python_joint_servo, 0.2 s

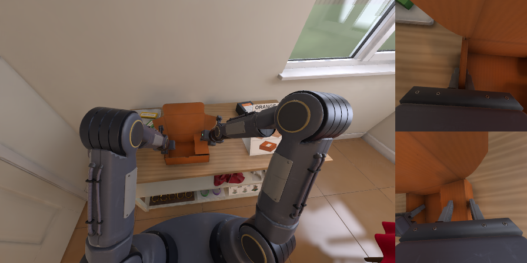R joints -19 29 -15 114 -1 8 14, 524 -122 93, 51 25 -83, -8 -94 -33, 39. L joints -37 49 -32 106 -4 9 15, 546 103 22, 46 -3 -89, -6 -100 0, 9. Torso joints 412. Base. Head -8 47. Camera 51 -12 676, 68 -9 -73, -14 -99 0
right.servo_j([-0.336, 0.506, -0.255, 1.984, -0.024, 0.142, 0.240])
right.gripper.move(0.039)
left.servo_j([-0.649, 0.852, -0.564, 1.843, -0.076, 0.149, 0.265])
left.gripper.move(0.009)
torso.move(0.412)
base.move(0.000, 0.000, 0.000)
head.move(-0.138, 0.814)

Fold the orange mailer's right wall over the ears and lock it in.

right.servo_j([-0.315, 0.523, -0.234, 1.974, -0.023, 0.144, 0.231])
right.gripper.move(0.045)
left.servo_j([-0.650, 0.860, -0.566, 1.843, -0.074, 0.144, 0.268])
left.gripper.move(0.000)
base.move(0.000, 0.000, 0.001)
